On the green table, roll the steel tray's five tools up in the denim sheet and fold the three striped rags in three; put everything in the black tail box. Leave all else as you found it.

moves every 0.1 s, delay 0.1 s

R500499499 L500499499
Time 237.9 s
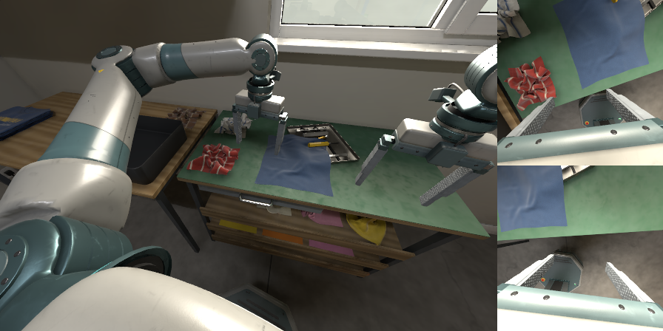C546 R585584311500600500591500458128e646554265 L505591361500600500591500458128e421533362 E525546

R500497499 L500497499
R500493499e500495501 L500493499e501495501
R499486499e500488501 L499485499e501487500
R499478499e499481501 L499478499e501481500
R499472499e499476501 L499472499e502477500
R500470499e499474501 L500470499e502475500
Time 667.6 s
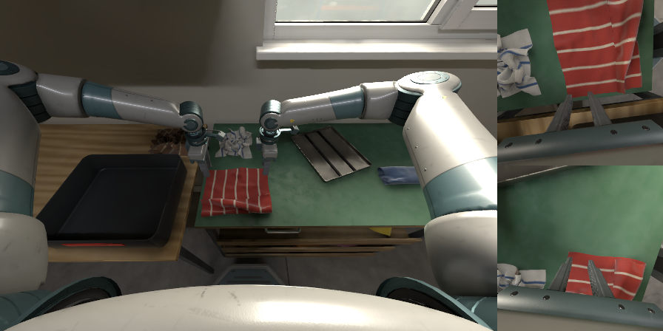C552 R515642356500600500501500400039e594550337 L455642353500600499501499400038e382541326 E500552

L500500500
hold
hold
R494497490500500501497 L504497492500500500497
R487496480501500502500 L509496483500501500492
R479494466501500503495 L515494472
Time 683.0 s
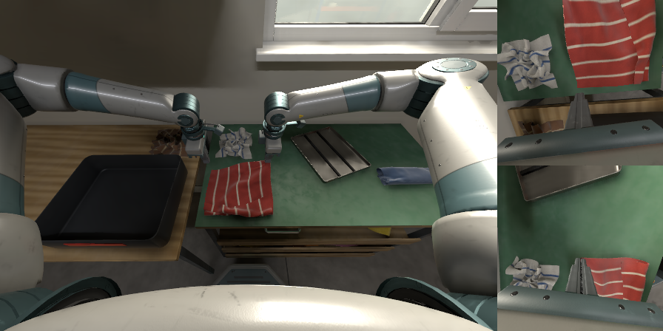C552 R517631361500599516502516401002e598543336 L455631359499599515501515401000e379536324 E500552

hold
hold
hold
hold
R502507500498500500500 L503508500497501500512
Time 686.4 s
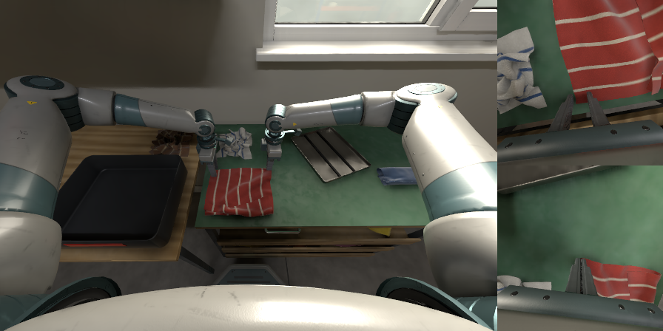C552 R521649363500600500501500400002e597556336 L459654361499600498498498400033e390550331 E500552

L500502499501500500496
hold
L500502500501500500496
L500503499
L500502500501500500496
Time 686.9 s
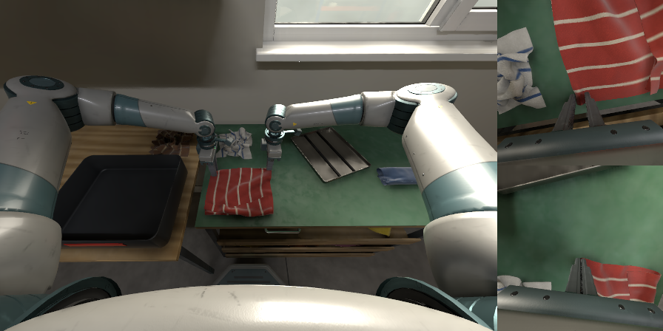C552 R521649364500600500501500400002e597556336 L459654360499600498498498400023e390550331 E500552

hold
L500503500501500500496
hold
L500502500500500500495
hold
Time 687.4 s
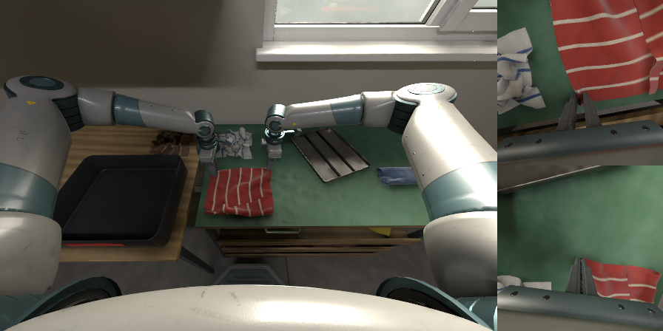C552 R521649364500600501501500400002e597556336 L459654360498600497497497400012e390550331 E500552

L500503500501500500494
L500502500501500500494
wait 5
L500503500
hold
hold
hold
L500502500
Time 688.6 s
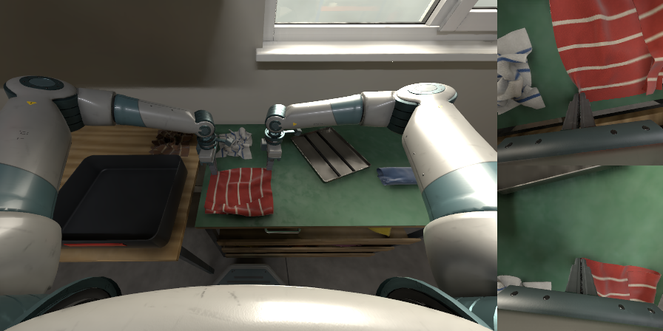C552 R521649364500600500501500400002e597556336 L459654360499600497497497400003e390550331 E500552

hold
hold
L500503500
hold
hold
L500502500
hold
hold
L500503500
hold
hold
L500502500
hold
hold
L500503500
hold
hold
L500502500
hold
hold
L500503500
hold
hold
L500502500
hold
hold
L500503500
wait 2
L500502500
hold
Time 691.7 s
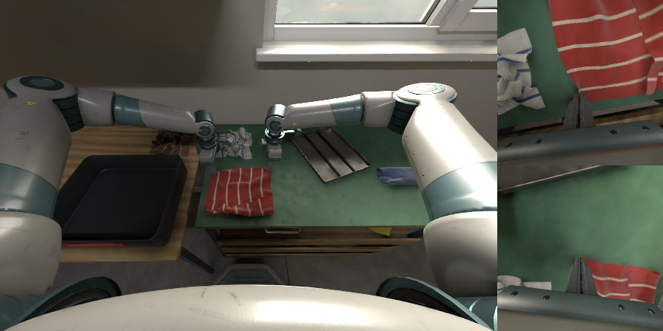C552 R521649364500600500501500400002e597556336 L459654360498600497497497400003e389550331 E500552

hold
L500503500
hold
hold
L500502501
hold
hold
L500503500
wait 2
L500498501501499500500
L499496502502498500500
L499493503502498499495
L499490502502497499500
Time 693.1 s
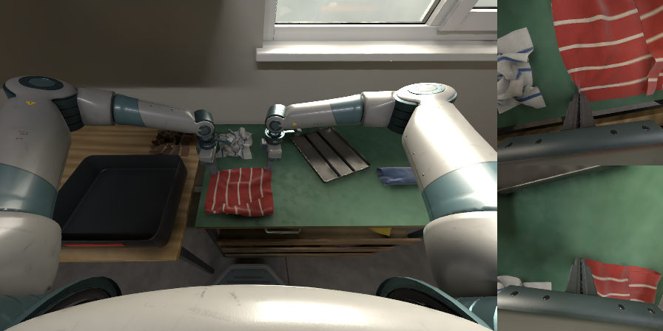C552 R521650363500600500501500400002e597556336 L459653360499600498499498400003e389550330 E500552

L499488502502498499500
L499488502502498499500
R501499499
hold
hold
